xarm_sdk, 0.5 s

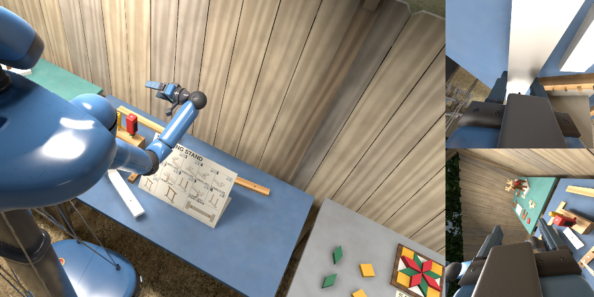R 594 -189 459, 25 92 -30, 39 -38 -84, 79. L 384 -66 51, -26 -34 -91, 80 -60 0, 49. Base. Camera -498 -624 1544, 63 5 -77, 26 -95 15
right.set_servo_cartesian([593.8, -189.1, 459.3, -109.7, -26.9, -5.7])
right.set_gripper_position(710)
left.set_servo_cartesian([384.1, -65.7, 50.7, 180.0, 25.0, 52.9])
left.set_gripper_position(440)
base.move(0.0, 0.0, 0.0)

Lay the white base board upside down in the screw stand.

right.set_servo_cartesian([593.8, -188.6, 460.2, -109.7, -27.0, -5.7])
left.set_servo_cartesian([384.4, -65.3, 32.7, 179.6, 25.1, 52.8])
left.set_gripper_position(350)
base.move(0.0, 0.1, 0.0)
